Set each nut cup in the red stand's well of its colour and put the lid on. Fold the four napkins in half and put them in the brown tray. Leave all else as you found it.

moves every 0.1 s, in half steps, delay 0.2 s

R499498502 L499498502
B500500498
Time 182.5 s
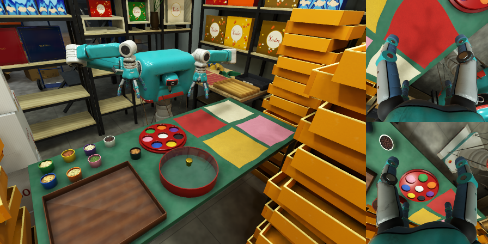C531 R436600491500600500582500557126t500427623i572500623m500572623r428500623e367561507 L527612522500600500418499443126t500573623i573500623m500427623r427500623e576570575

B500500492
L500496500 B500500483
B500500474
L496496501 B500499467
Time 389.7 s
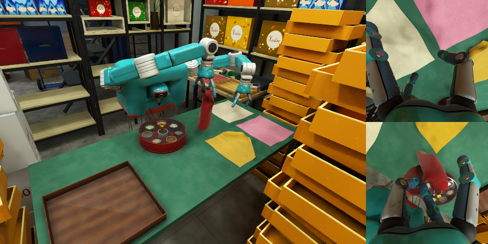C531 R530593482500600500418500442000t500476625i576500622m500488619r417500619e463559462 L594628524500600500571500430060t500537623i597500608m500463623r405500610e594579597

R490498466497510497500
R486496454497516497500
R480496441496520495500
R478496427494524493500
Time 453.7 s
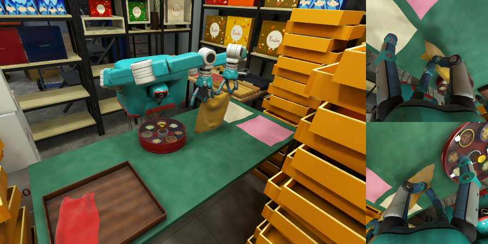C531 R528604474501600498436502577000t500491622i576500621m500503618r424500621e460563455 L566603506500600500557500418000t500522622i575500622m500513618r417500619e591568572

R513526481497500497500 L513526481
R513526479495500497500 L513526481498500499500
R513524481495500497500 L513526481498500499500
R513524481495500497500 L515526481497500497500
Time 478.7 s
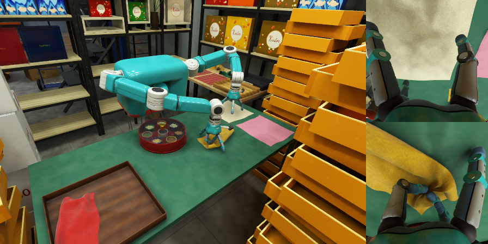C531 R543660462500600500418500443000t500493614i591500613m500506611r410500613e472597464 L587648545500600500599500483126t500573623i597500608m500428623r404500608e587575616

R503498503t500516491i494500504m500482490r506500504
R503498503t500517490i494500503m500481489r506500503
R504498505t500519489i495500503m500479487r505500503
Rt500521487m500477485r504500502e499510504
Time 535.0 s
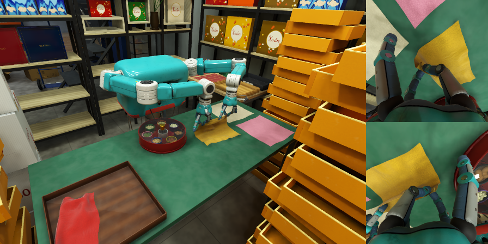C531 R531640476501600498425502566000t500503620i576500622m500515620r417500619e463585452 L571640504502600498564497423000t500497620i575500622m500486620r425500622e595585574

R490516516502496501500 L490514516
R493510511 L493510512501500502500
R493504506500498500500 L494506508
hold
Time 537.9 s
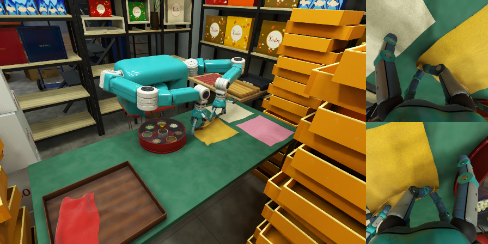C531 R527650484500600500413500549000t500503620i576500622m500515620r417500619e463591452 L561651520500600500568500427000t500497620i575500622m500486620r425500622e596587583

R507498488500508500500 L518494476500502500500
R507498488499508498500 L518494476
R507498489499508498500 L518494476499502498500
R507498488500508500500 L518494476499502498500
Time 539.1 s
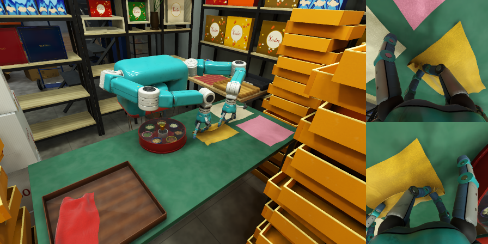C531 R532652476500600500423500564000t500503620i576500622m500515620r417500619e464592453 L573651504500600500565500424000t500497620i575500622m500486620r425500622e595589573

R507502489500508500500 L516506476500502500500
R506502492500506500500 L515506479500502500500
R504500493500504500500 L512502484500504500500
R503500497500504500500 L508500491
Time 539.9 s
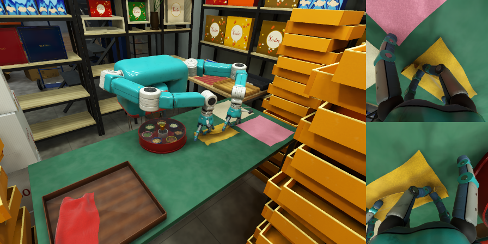C531 R534653472500600500429500570000t500503620i576500622m500515620r417500619e465593454 L578653496500600500562500421000t500497620i575500622m500486620r425500622e594592567

hold
R500502500500504500500 L500500500500502500500
R499506498 L501504498
R499506498500504500500 L501506498500502500500
R502504499500504500500
L500500500
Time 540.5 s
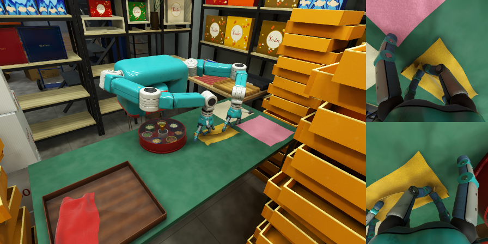C531 R534654472500600500430500572000t500503620i576500622m500515620r417500619e465594454 L578654496500600500561500421000t500497620i575500622m500486620r425500622e594592567

hold
R498498501
hold
Lt500491492i507500497m500511498
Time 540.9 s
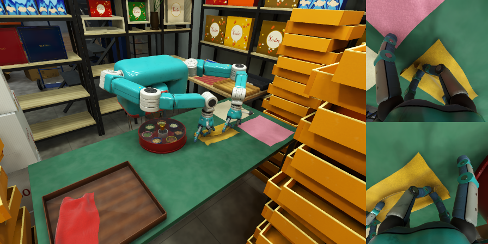C531 R535655471500600500431500573000t500503620i576500622m500515620r417500619e465594454 L578655495500600500561500420000t500497620i575500622m500486620r425500622e594593566

Lt500509500i515500491m500506501
Lt500511502i515500491
Lt500525509i512500491m500503501
Lt500525508i510500492
Lt500526505
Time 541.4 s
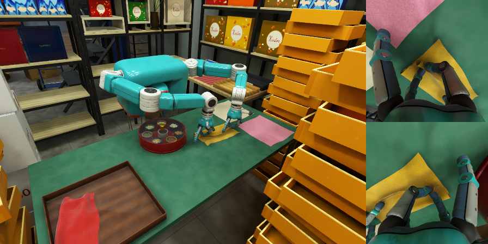C531 R535655471500600500431500573000t500503620i576500622m500515620r417500619e465594454 L578655495500600500561500420002t500505621i587500615m500490622r425500622e594593566

Lt500526502
Lt500526499
Lt500524497
Lt500521495
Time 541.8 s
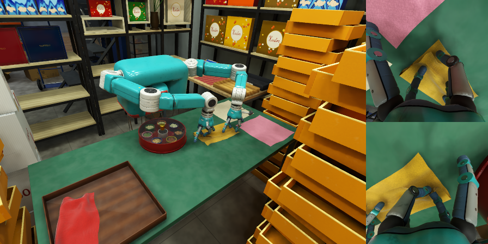C531 R535655471500600500431500573000t500503620i576500622m500515620r417500619e465594454 L579655495500600500561500420034t500537629i596500608m500490623r425500622e594593566

Lt500517495
hold
hold
Rt500500497i511500493m500493501
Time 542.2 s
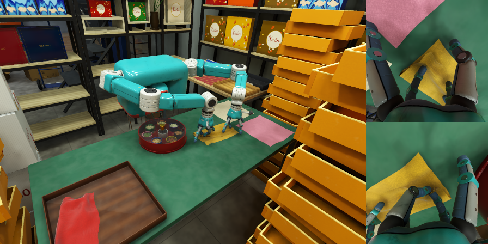C531 R535655471500600500431500573000t500503620i576500622m500515620r417500619e465594454 L579655495500600500561500420062t500565625i597500608m500490623r425500622e594593566

Rt500491500i514500492
Rt500483506i514500491m500495501
Rt500475509i512500491m500499502
Rt500475507i509500492
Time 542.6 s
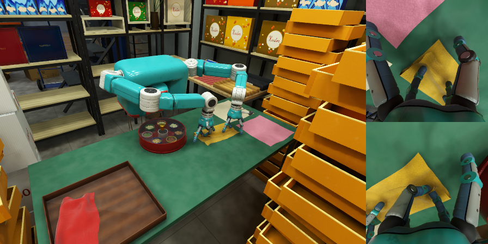C531 R535655471500600500431500573001t500498620i584500618m500512621r417500619e465594454 L579655495500600500561500420067t500570623i597500608m500490623r425500622e594593566

Rt500474504
Rt500475501i503500497
Rt500475499
Rt500478497
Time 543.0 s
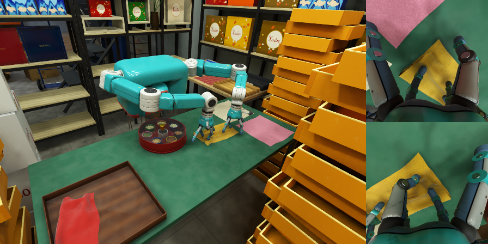C531 R535655471500600500431500573029t500469629i596500608m500511623r417500619e465594454 L579655495500600500561500420067t500570623i597500608m500490623r425500622e594593566

Rt500480495
Rt500485495
hold
L499496502
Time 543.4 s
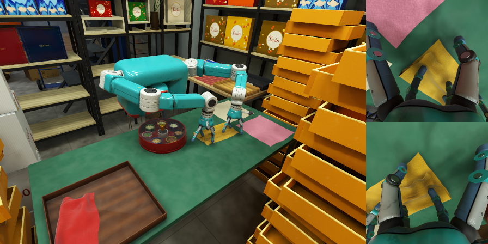C531 R535655471500600500431500573058t500439627i596500608m500511623r417500619e465594454 L578655495500600500561500420067t500570623i597500608m500490623r425500622e594593566

R495496506498502499500 L497496505
R492496509 L495496510498500499500
R489496514497502497500 L490498516
R485498519497502497500 L485498519497502497500
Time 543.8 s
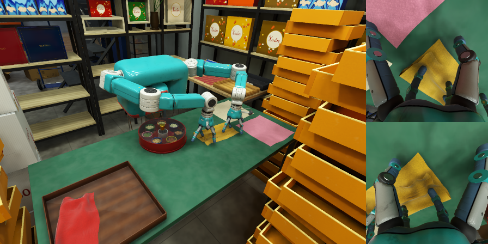C531 R535655472500600500432500573067t500430623i596500608m500511623r417500619e465594454 L578655496500600500561500420067t500570623i597500608m500490623r425500622e594593567

R484500522495502497500 L484496522495500497500
R485502519494502495500 L484496522495500497500
R493504511494502495500 L490502516494500495500
R499508498494504495500 L495508506494500495500e500498508
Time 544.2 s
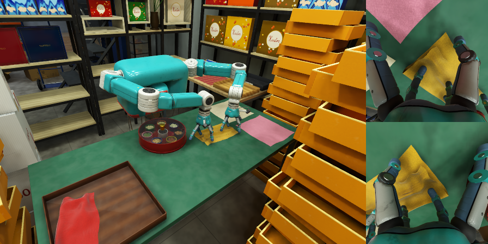C531 R532655475502600497433504574067t500430623i596500608m500511623r417500619e463593452 L576655499502600497560497420067t500570623i597500608m500490623r425500622e595592570

R509506487 L505508494495500497500e500498500
R513500481497502497500 L510502484
R513500479496500495500 L513500479498500499500
R515494479496500495500 L515494479497500497500
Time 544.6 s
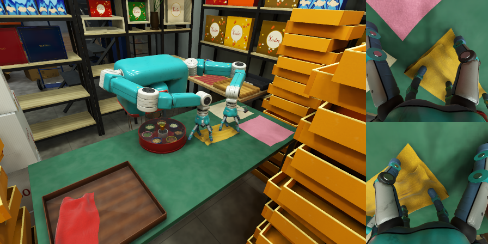C531 R532657475505600493435509575067t500430623i596500608m500511623r417500619e463593452 L575656500505600493560492421067t500570623i597500608m500490623r425500622e595592572

R513496481497502497500 L515496481
R515496481497502497500 L515498479498500499500
R515498479496500495500 L515498479498500499500
R513496479496500495500 L515496479
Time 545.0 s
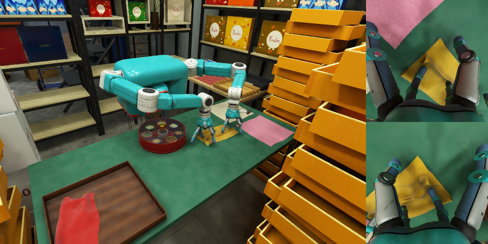C531 R535657470508599491436512576067t500430623i596500608m500511623r417500619e463594452 L578656496506599492560490421067t500570623i597500608m500490623r425500622e594592570

R513496479494500495500 L513496481498500499500
R515496479494500495500 L513498479
R515496481494500495500 L515498479498500499500
R513496481494500495500 L515496479
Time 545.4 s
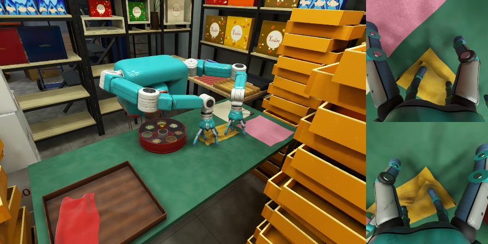C531 R538657465511599488436516575067t500430623i596500608m500511623r417500619e464594453 L582656491506599490560489421067t500570623i597500608m500490623r425500622e594593567

R513496479494500493500 L513496481498500499500
R515496479494500493500 L513496481
R515496479494500495500 L515496479499500498500
R515496481494500495500 L515496479499500498500
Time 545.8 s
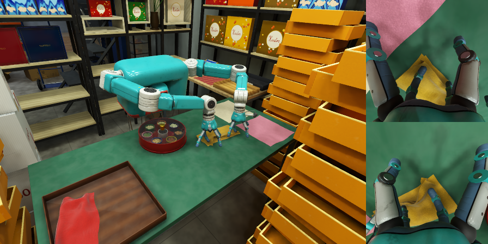C531 R542657461514598484437522574067t500430623i596500608m500511623r417500619e464594453 L585656486507599489560487421067t500570623i597500608m500490623r425500622e593594563

R515496479494500493500 L515498479498500499500
R513496481496500493500 L513496481498500499500
R510490484496500495500 L510488484
R505482488497498497500 L509478489
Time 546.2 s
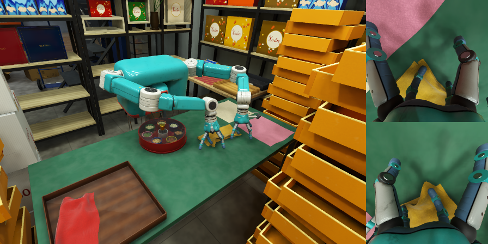C531 R545657456518596480438527574067t500430623i596500608m500511623r417500619e465594454 L588656482508599489560486421067t500570623i597500608m500490623r425500622e592595560

R502474491497496497500 L507474496
R501472496 L504474499
R499474498499498498500 L502474499
R499478498499498498500 L502478499
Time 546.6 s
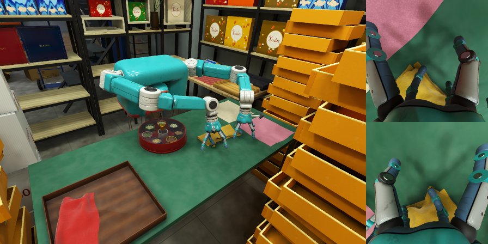C531 R547654453521595478438531572067t500430623i596500608m500511623r417500619e465592454 L590653479508599488560486421067t500570623i597500608m500490623r425500622e591594558

R498484499498498499500 L502486501
R498490501 L501490502
R500494500500498500500
hold
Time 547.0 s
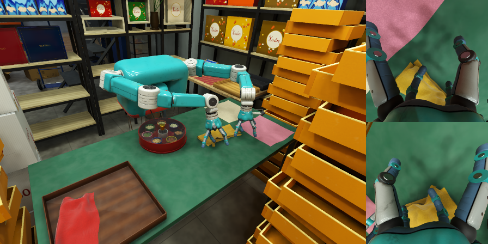C531 R547650452523595478437532571067t500430623i596500608m500511623r417500619e464590453 L591649478508599488560485421067t500570623i597500608m500490623r425500622e591592558

hold
hold
R496498507501500502500 L495498506
R493498512503498503500 L491498511
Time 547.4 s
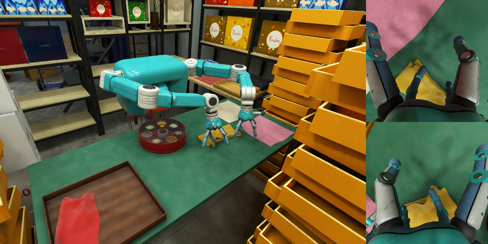C531 R547649452523595478436532570067t500430623i596500608m500511623r417500619e464590453 L591649479508599488560486421067t500570623i597500608m500490623r425500622e591592558

R491500517504496507500 L486500517500498500500
R487502521505496509500 L482500522502498501500
R487502525507496510500 L476502526502498501500
R488502529507494510500 L477500528502498501500
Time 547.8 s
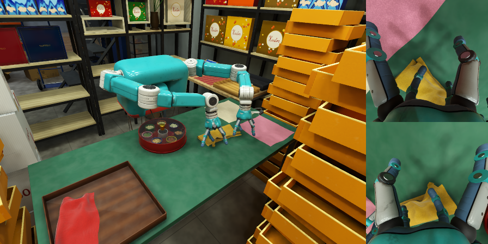C531 R545650454520596480434528570067t500430623i596500608m500511623r417500619e464590453 L589649481508599488560486422067t500570623i597500608m500490623r425500622e592591559

R488502529507494510500 L477500528502498501500
R485502527508494512500 L475500526503498503500
R485502525508494512500 L476502526
R487504525507494510500 L478506525501498502500
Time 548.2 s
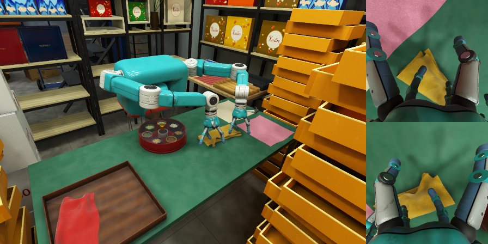C531 R543651460513598487429519568067t500430623i596500608m500511623r417500619e465590454 L584650487507599490562488422067t500570623i597500608m500490623r425500622e593591563

R489512520504496507500 L483514520501498502500
R492522515504498505500 L488522514
R495526510 L493524506
R497522505 L497522503
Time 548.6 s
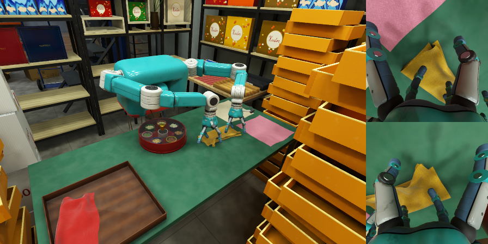C531 R540653465506599491426510566067t500430623i596500608m500511623r417500619e466592455 L580653491506599491563489423067t500570623i597500608m500490623r425500622e594592566

R499516502 L499514502
R500508500 L499506502
R500502500
L500500500
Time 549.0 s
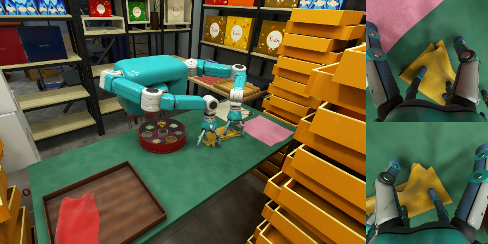C531 R540658466506600492426509566067t500430623i596500608m500511623r417500619e466595456 L580657492506599491563490423066t500570623i597500608m500490623r425500622e594594567

L500500500
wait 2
R497500503 L499500502
R495500506 L497500505
R493500511 L493500511
R489500514 L489498514
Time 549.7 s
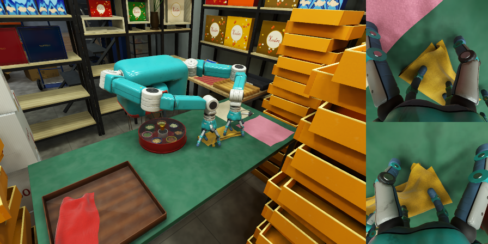C531 R540658466506600492426509566066t500430623i596500608m500510622r417500619e466595456 L579657492506599491563490423065t500570623i597500608m500491622r425500622e594594567

R488500516 L488498516
R488498514 L490498516
R488498516m500504502 L490498516e502492508
R488498516 L488498516
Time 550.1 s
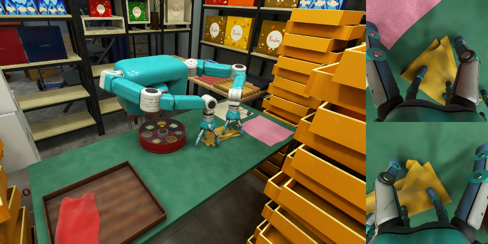C531 R538658468506600492426510566064t500430623i596500608m500508621r417500619e466595455 L578658494506599491563490423064t500570623i597500608m500493622r425500622e594594568

R488498516 L488498516
R490498516 L490498516
R490498516 L490498516
R488500516 L488498516
